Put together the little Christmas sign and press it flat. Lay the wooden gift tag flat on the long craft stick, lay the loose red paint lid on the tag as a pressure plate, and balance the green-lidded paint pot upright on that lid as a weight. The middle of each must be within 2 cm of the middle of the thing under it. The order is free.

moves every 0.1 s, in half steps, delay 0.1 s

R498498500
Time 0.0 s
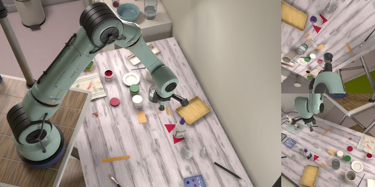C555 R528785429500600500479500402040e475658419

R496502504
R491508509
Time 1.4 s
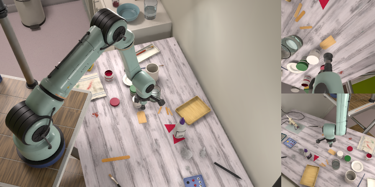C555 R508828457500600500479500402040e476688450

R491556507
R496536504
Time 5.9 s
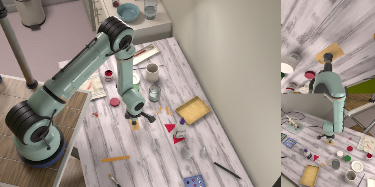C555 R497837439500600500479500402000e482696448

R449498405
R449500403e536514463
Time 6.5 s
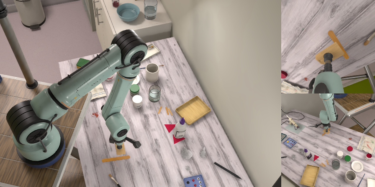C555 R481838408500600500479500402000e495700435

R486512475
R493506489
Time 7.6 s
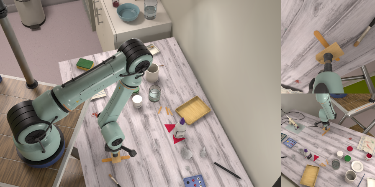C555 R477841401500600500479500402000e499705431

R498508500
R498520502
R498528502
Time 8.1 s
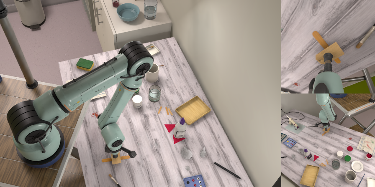C555 R477845401500600500479500402000e500710432

R500516500
R500510500
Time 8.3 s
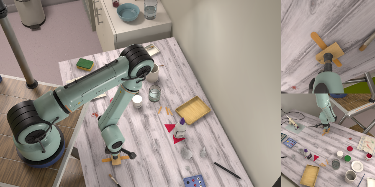C555 R477848401500600500479500402000e500713432

R498506500500500500530
hold
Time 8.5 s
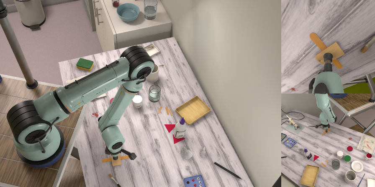C555 R477850401500600500479500402000e500715432

hold
hold
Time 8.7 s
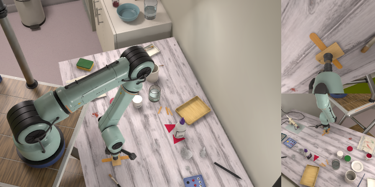C555 R477850401500600500479500402000e500715432

hold
hold
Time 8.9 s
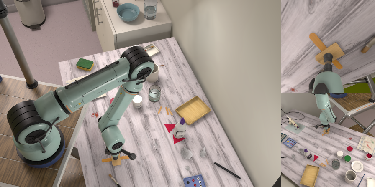C555 R477850401500600500479500402040e500715432

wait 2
R500488502
R502476504
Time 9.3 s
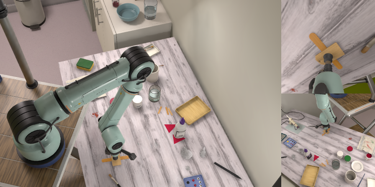C555 R477850401500600500479500402040e500715432

R507458515
R513444531
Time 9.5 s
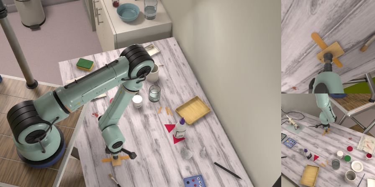C555 R478848402500600500479500402040e500712432

R525446557
R530454579
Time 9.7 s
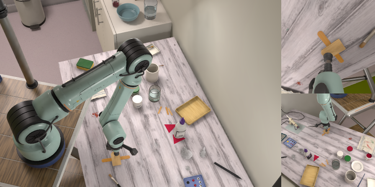C555 R479842405500600500479500402040e497704433

R529468593
R524480599
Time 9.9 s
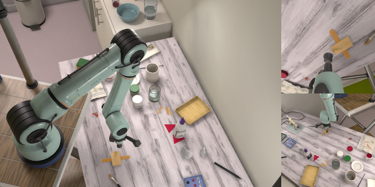C555 R483837414500600500479500402040e492697437

R518488602
R510494603
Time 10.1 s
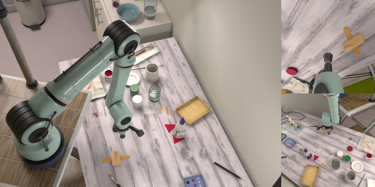C555 R486834425500600500479500402040e486693443

R498498604
R488500603
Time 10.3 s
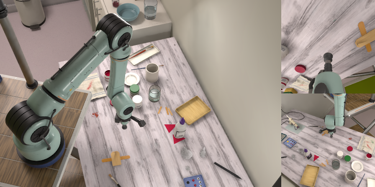C555 R487834437499600500479500402040e479692449

R480500603
R470500600
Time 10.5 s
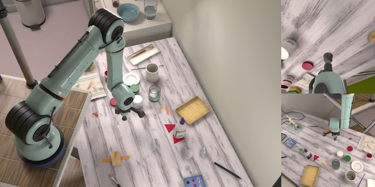C555 R486834448499600500479500402040e472692456

R461500595
R457502590
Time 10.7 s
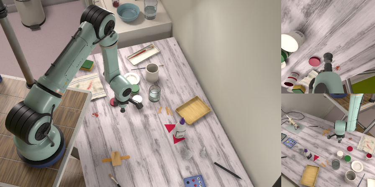C555 R483834460499600500479500402040e464693462

R456506578
R460510562
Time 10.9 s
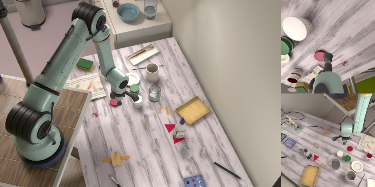C555 R478835470499600500479500402040e455695467

R472512541
R484512521
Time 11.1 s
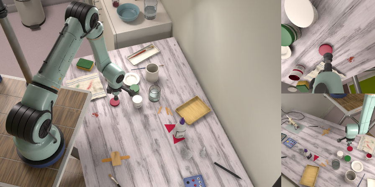C555 R474836477500600500479499402040e449697471

R491506505
hold
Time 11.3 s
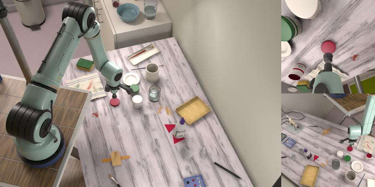C555 R472837480500600500479499402040e447699472

hold
R500498500
R498500500500500498460
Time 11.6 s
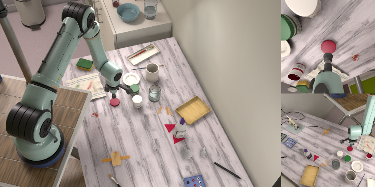C555 R472838480500600500479500402040e446699472

R498508498
R498518498500500500500
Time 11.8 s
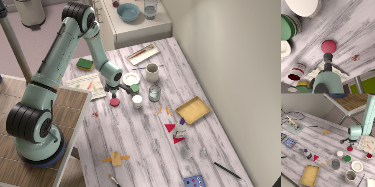C555 R472838480500600500479500402040e446699472

R500528500
R498532500
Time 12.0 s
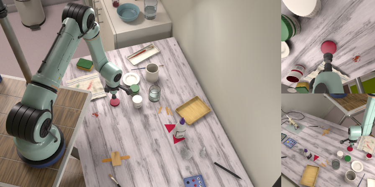C555 R472840480500600500479500402000e446701473

R498526500
R498518498
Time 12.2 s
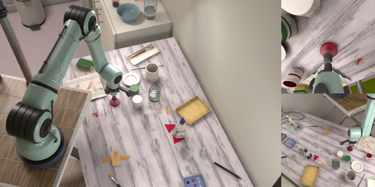C555 R472844480500600500479500402000e447704474

R500510498
R500504498
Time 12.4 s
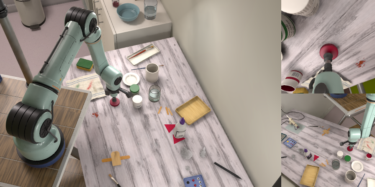C555 R472846480500600500479500402000e448707474

R498500500
R498500500
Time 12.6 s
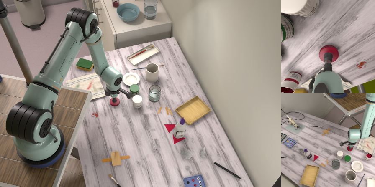C555 R472847480500600500479500402000e448707474

hold
hold
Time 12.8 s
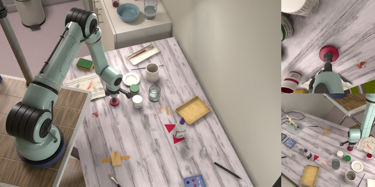C555 R472847480500600500479500402000e448708474

R498500500
R498502500
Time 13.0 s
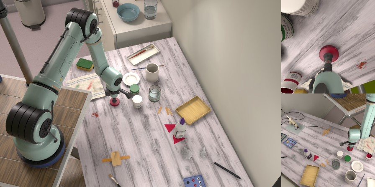C555 R472847480500600500479500402000e448708474

hold
hold
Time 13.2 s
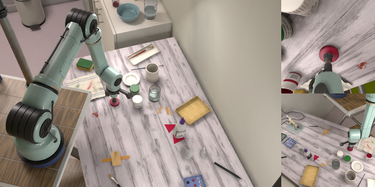C555 R472848480500600500479500402000e448708474

hold
R500500500
R500504500
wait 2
R500492498
R503478494
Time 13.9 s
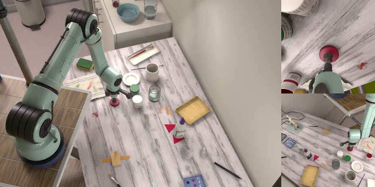C555 R472848480500600500479500402000e448708475

R512462481
R522452464
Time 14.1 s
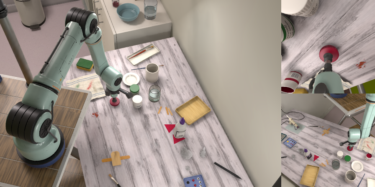C555 R472846480500600500479500402000e448706474

R534452443
R544462424
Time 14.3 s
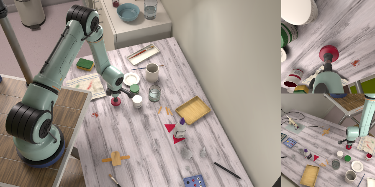C555 R475841476500600500479500402000e451701471

R545474412
R537484405
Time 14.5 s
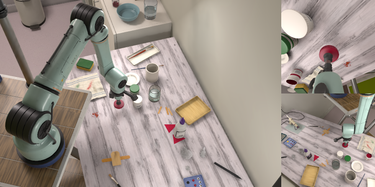C555 R480836468500600500479500402000e457696466

R530492400
R522496398
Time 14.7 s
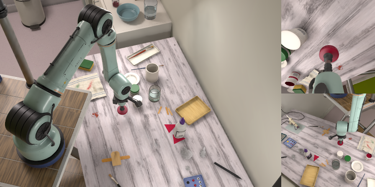C555 R484834457500600500479500402000e465693461

R514498397
R504498396e560500446
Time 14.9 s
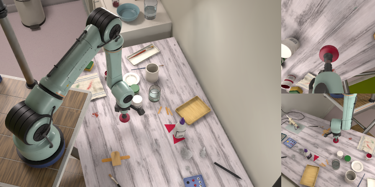C555 R487834446500600500479500402000e473693454

R492500395e553502447
R484500398e553508447
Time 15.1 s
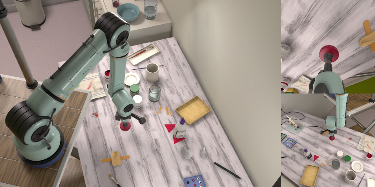C555 R487834434500600500479500402000e480692448

R476502399e551514447
R469504405e547520450
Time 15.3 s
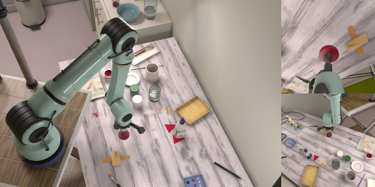C555 R486834423500600500479500402000e486693442

R468508416e542528458
R470510433e536530465
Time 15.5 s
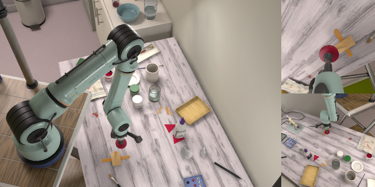C555 R483835412500600500479500402000e492695436

R478510456e524528478
R486510477e513522491
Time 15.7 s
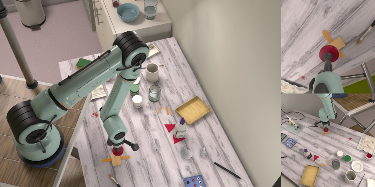C555 R479836404500600500479500402000e496699432

R493506491e506514499
Re502506500
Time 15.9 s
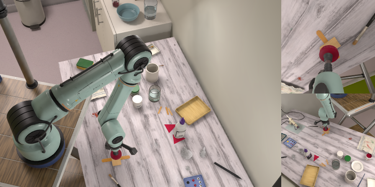C555 R478837401500600500479500402000e498701431

R500500500
hold
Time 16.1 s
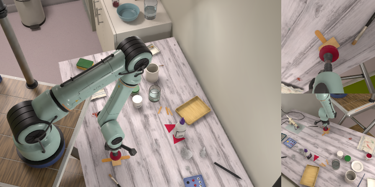C555 R478838401500600500479500402000e498702431

hold
R498508500
R498518502
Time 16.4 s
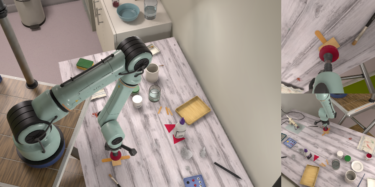C555 R478838401500600500479500402000e498702430

R498528504
R498532504
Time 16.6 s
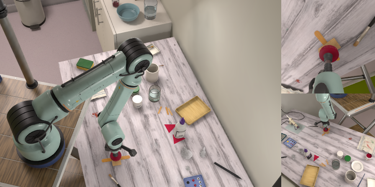C555 R478841401500600500479500402000e499704431

R498526502
R498518500
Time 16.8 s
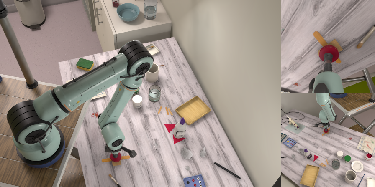C555 R478845402500600500479500402000e499708432

R498512500
R500506500500500500530
